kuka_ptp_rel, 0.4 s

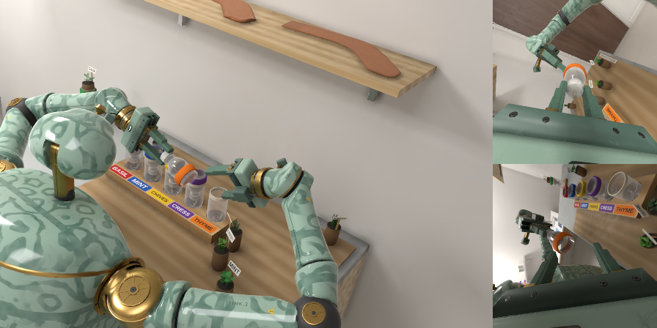R joints 128 67 -87 114 -50 70 4, 441 -142 285, 1 88 -47, 39 -44 -81, 68. L joints 107 51 -66 122 -63 48 -115, 423 21 293, -1 -96 -30, -19 29 -94, 30. Torso joints 207. Base. Camera -328 -684 929, 72 45 -52, 60 -79 15

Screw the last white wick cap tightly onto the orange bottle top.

R: PTP_REL {A1 -17.86, A2 -2.65, A3 14.82, A4 5.77, A5 18.49, A6 -23.34, A7 -33.18}
L: PTP_REL {A1 -9.65, A2 1.83, A3 8.56, A4 0.18, A5 12.27, A6 -8.26, A7 2.62}
L: GRIP(24.7)
